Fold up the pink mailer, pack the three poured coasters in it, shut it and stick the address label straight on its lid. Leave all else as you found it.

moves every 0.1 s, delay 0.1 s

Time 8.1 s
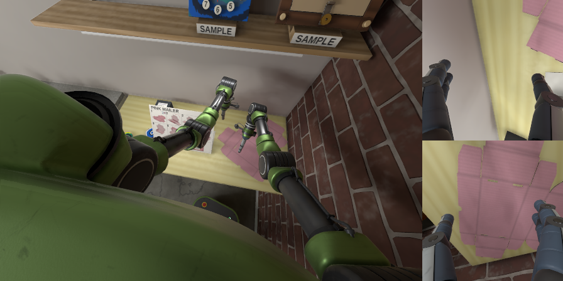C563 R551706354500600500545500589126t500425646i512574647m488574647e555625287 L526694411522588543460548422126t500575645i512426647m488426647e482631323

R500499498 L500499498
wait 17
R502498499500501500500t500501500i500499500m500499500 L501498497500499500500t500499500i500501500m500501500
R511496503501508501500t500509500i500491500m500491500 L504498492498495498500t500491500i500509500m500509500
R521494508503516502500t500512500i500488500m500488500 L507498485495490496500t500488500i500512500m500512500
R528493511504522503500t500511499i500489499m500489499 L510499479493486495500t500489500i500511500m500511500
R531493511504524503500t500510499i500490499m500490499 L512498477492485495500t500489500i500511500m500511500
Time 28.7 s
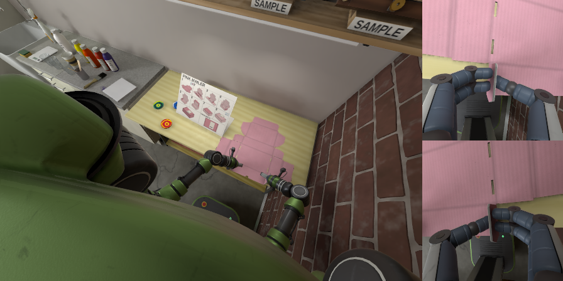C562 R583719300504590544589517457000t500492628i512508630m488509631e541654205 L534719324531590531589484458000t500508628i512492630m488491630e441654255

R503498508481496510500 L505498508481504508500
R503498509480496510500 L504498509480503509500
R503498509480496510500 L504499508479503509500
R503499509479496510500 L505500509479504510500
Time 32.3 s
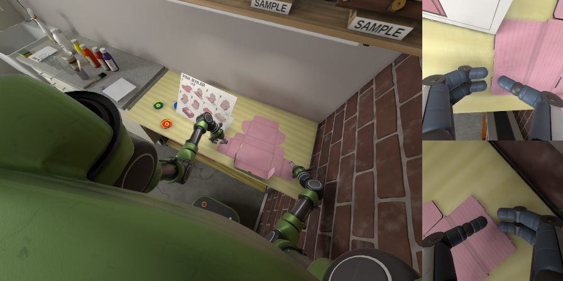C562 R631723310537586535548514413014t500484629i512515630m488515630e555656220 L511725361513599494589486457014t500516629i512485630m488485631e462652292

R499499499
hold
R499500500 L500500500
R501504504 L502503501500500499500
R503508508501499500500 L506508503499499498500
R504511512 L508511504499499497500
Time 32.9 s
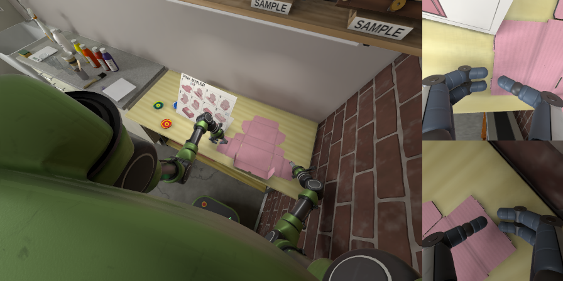C562 R631723310537586535548514413014t500484629i512515630m488515630e555656221 L511725361513599494589486457014t500516629i512485630m488485631e462652292

R504512512502499501500 L509512504
R501509510501499501500 L508509502499499498500
R497504506 L508504500
R494501503m500500501 L507501497
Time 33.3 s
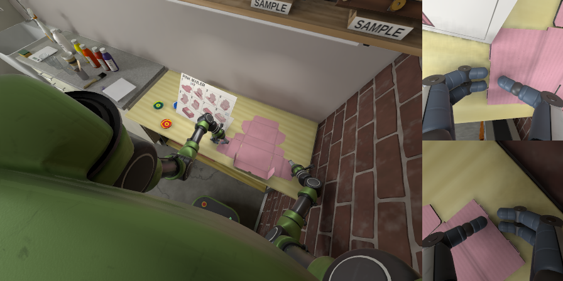C562 R632727314536586536549516414014t500484629i512515630m488515630e559655224 L514729363515599493589483459014t500516629i512485630m488485631e463651296

R492500502 L506500496
R494496501m500501501 L505496496t500501501
R494491501 L504490496i500501500
R492480502503500502500m500497499 L507479495499500497500i500502500
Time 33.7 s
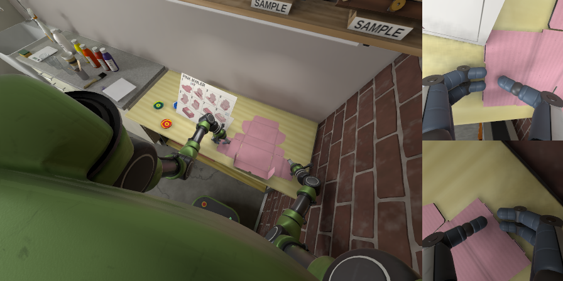C562 R631727316536586537549516414016t500484629i512515630m488518632e559655224 L517729362516599493590483459016t500516629i512483631m488483631e464651296

R489470503505499504500 L510469494498500495500i500503499m500503499
R483467505503494507500m500491496 L514467492497500493500i500504499
R477471505498489509500m500487494 L518470490497500493500i500506498m500506498
R475480506494485510500m500485493 L519478489i500507497m500508497
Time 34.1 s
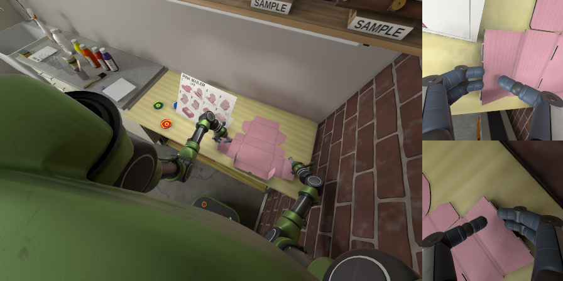C563 R629721316534585539550519415019t500484629i512515630m488525635e557655222 L518722361518598492589480459020t500517630i512480632m488480632e463651293

R475489506490482510500m500483492 L520486489i500508497
R476496506489482510500m500483493 L519493490i500507498m500508498
R477501505488482509500 L518497491500500501500
R479503504487482507500m500495500 L516501491500500502500i500502501
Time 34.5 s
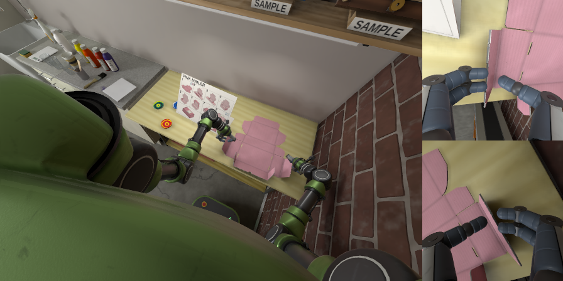C562 R622713319517591537564518425012t500484629i512515630m488512626e561655227 L525714359523597490588475460013t500517630i512487629m488486628e464652293

R481505502487482506500m500500503 L515503492501500503500m500500502
R482506501486482505500m500503505 L513506492501500503500i500498503m500498503
R483509501486482505500m500506506 L512510493502500504500i500495504m500496504
R487516500485483503500m500509508 L508517494503500506500i500494505m500494505
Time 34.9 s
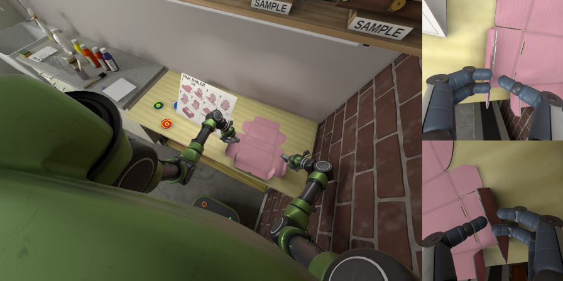C562 R615714320504597526576514437009t500484629i512515630m488505624e567653233 L530714356520597491589478459009t500517630i512491627m488491627e465652292

R491523498484484500500m500511508 L504525496504500509500i500492506m500492506
R497527497484485497500m500507504 L498534499505500512500i500489508m500490508
R501529495485486495500m500500501 L495532502506500513500t500499499i500499501m500498502
R503522494489490496500t500502499i500499500m500495498 L493523502506500511500t500498499i500501499
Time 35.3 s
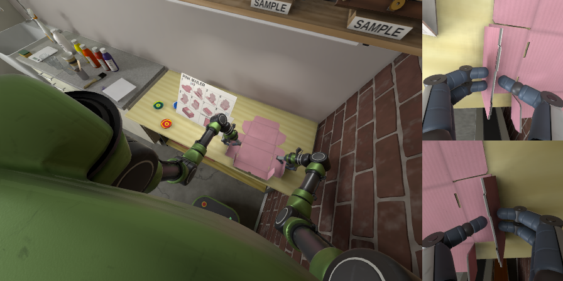C562 R611720319500600509587505451015t500484629i512515630m488516632e572651241 L531720355511599495590487459015t500517630i512484632m488484632e467652292

R503512495494495496500t500505497i500496498m500492496 L493512501504500508500t500498500i500503499m500503499
R502504496t500508495i500493497m500491495 L495503501503500504500
Li500503499m500503499
Rt500497503i500501502m500502501
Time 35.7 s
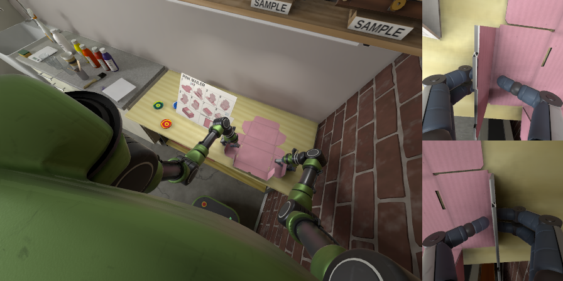C563 R613726318503600499591497458009t500487627i512513629m488512630e574649245 L529726356501600499591499458013t500515629i512485631m488485632e468651291

Rt500499504m500503502 L500499499t500496500i500502499m500502499
Rt500500504i500503502 Lt500495500i500501500
Rt500503502 Lt500495500m500501499
Rt500504501 Lt500495500
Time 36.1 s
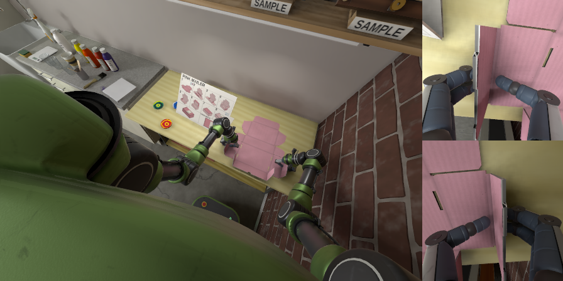C562 R613726317504600499591496458007t500489629i512514630m488513630e574649245 L529727356500600500591500458009t500512630i512486631m488485631e468651291

Rt500505500 Li500501499
Rt500501499i500498500m500498500 Lt500497498i500504498m500504498
Rt500504496i500495498m500495498 Lt500494494i500508496m500508496
Rt500508493i500491496m500491496 Lt500490491i500511494m500512494
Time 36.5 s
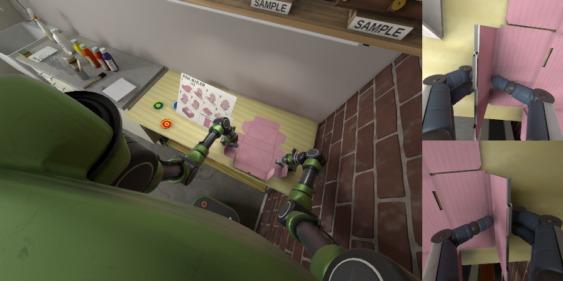C562 R613726317504600499591496458003t500493629i512514631m488514631e574649245 L529727356500600500591500458005t500507629i512486631m488485631e468651291

Rt500511491i500489494m500489494 Lt500491492i500510494m500511494
R499499500t500508494 Lt500491494i500510495m500510495
Rt500509494i500490495m500490495 Lt500492495i500509496
Rt500508495
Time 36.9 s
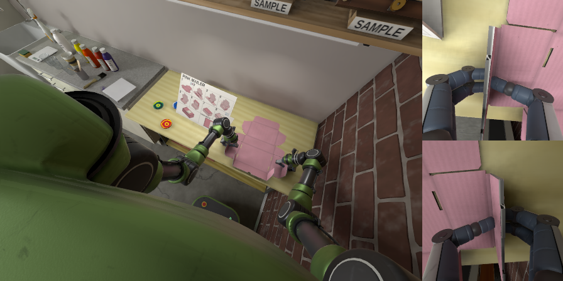C562 R613726317504600499591496458000t500496625i512511629m488511629e574649245 L529727356500600500591500458000t500504625i512489628m488489629e468651291

hold
hold
R495491501 L504490497
R491482503 L508482495
R488474504 L511474494
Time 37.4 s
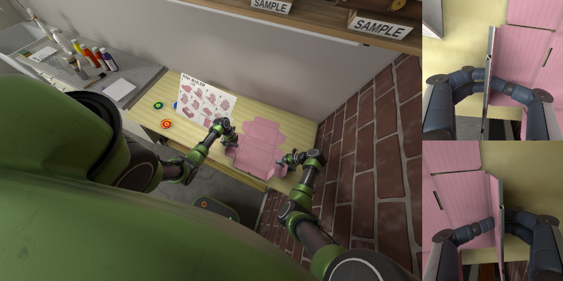C562 R613726317504600498591496458000t500497626i512511629m488511629e574649245 L529726356500600500591500458000t500504626i512489629m488489629e468651291

R486472505501500502500 L512471493
R484472506502500504500 L514471493499500498500
R483475505503500506500 L515474491498500497500
R484483499502500506500 L510482489498500497500
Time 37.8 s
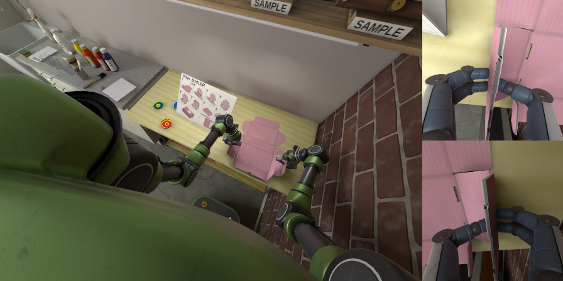C562 R610716319503600500591498458000t500496627i512512630m488512630e572650244 L533717355501600501591500458000t500504626i512488629m488488630e468652290

R485492491 L502490485
R484497480 L493497478
R483499473 L487499471
R481500467 L484500467499501499500
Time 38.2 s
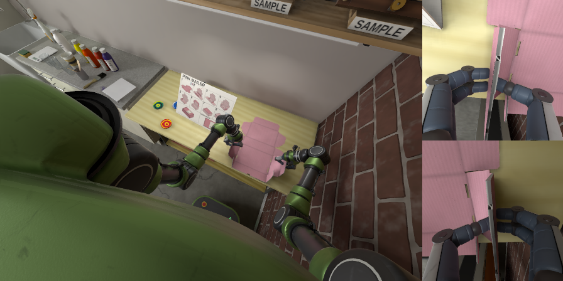C563 R605713316499600501591502458000t500496626i512512629m488511629e570651241 L533713350502600499591498458000t500504626i512489629m488488629e467652287

R481500466 L484500466
R483501470 L486500471
R485500477500501501500 L491499476
R485496488502501504500 L500495482498500497500
